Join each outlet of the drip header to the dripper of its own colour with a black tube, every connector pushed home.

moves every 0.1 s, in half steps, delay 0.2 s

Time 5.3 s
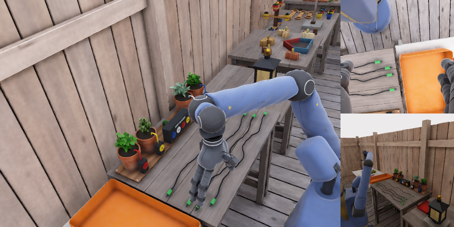C536 R514688408501600500429500430152t500408677i515590678m485590678e602648484

hold
hold
hold
hold
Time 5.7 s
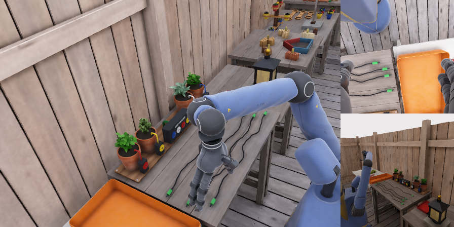C536 R514688407500600500429500429152t500408677i515590678m485590678e600648480

R501496499
R503490500e499492501
R503482500e499484501
R501476499e500478500
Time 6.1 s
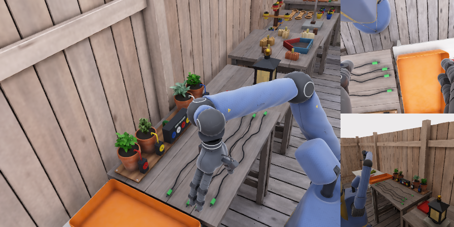C536 R514688406500600500429500429152t500408677i515590678m485590678e600648480

R501472499e499474501
R501466499e499466501
R501458499e499460501
R501452499e497458503
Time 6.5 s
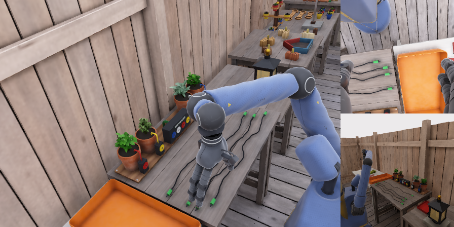C536 R514681407500600500429500429152t500408677i515590678m485590678e600642480

R501448499e495460506
R501448499e495460506
R503452497e497460503
R503456497e499458501
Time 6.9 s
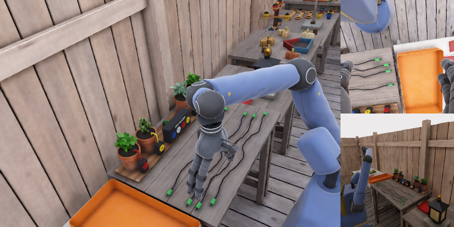C536 R514672407500600500429500429152t500408677i515590678m485590678e600635481

R503456497e499458501
R501456499e499458501
R501458499e500458500
R501458499e500458500
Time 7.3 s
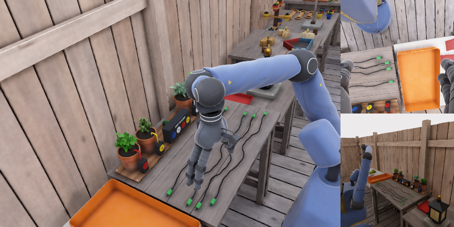C536 R514663406500600500429500429152t500408677i515590678m485590678e599626481

R503456497e499460501
R503456497e497460503
R501460499e499460501
R501460499e499460501
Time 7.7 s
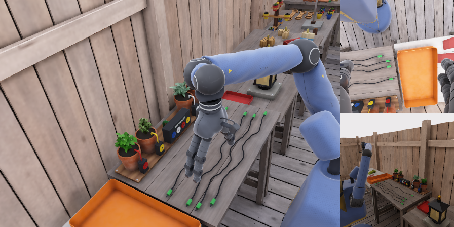C536 R514654406500600500429500429152t500408677i515590678m485590678e599617481

R501456499e497460503
R501454499e499458501
R503458497e499458501
R503456497e499458501
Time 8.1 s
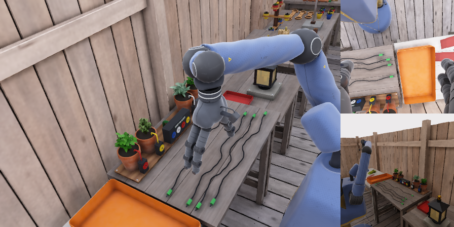C536 R513644407500600500429500429152t500408677i515590678m485590678e599606481

R501456499e499458501
R503456500e499458501
R504456498e497458503
R503456497e499458501
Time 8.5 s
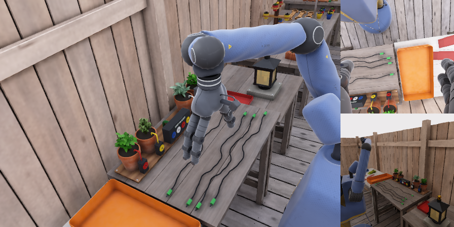C536 R514636407500600500429500429152t500408677i515590678m485590678e599599481

R501458499e497460500
R501456499e497460503
R501456499e499458501
R503454497e499458501
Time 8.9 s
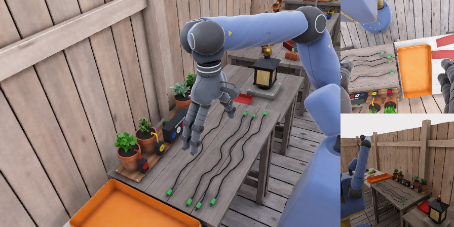C536 R514627407500600500429500429152t500408677i515590678m485590678e599590481

R503458497e499458501
R501458499e499458501
R501456499e499458501
R501456499e499458501
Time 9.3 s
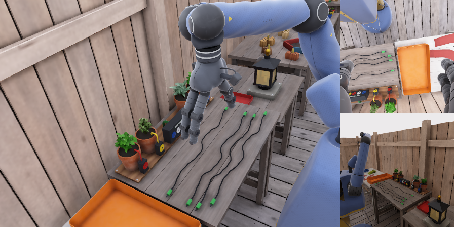C536 R514618407500600500429500429152t500408677i515590678m485590678e599581481

R503454497e497458503
R503454497e497458503
R501458499e499458501
R501456499e499458501
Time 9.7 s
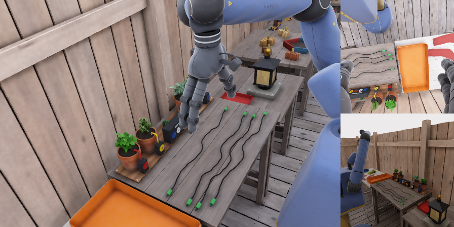C536 R514608406500600500429500429152t500408677i515590678m485590678e599571481

R503454497e499458501
R503456497e499460501
R503458497e499460501
R501460499e499460501
